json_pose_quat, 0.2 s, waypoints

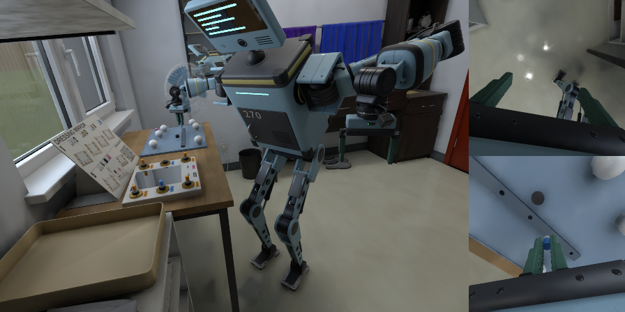R 70 -708 86, -2 -2 -100, 36 -93 1, 12. L 237 460 172, -1 1 -100, 41 -91 -1, 110. Base. Camera 927 646 474, -64 -66 -39, -69 72 -9
{"right": {"position": [0.070, -0.708, 0.086], "rotation": [0.008, 0.983, 0.185, -0.010], "gripper": 0.012}, "left": {"position": [0.237, 0.460, 0.172], "rotation": [0.004, -0.978, -0.211, 0.004], "gripper": 0.110}, "base": [0.000, 0.000, 0.000]}

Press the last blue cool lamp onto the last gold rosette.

{"right": {"position": [0.105, -0.675, 0.103], "rotation": [0.007, 0.982, 0.189, -0.010], "gripper": 0.000}}
